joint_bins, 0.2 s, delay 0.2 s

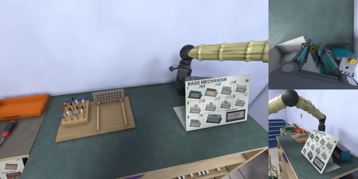R joints 121 50 46 98 -72 -70 -24, 767 -365 154, -1 0 -100, 87 -50 -1, 20. Torso joints 686. Base. Head -5 41. Camera 134 -9 693, 75 -7 -65, -9 -100 0

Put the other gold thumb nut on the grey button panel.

126 133 129 113 128 123 101 25 128 128 128 128 128 128
